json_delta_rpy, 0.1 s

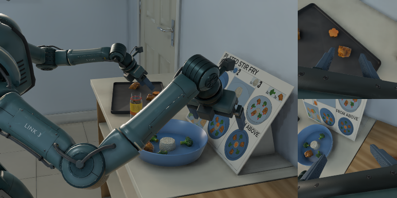R 604 -300 220, 47 44 -76, 67 -74 -1, 110. L 610 366 85, 62 18 -76, 30 -95 1, 62. Base. Camera 193 -1068 611, 27 89 -37, 96 -28 1

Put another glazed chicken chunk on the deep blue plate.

{"left": {"position": {"x": 0.3, "y": 0.6, "z": -1.0}, "rotation": {"roll": -0.1, "pitch": 0.1, "yaw": 0.2}}}
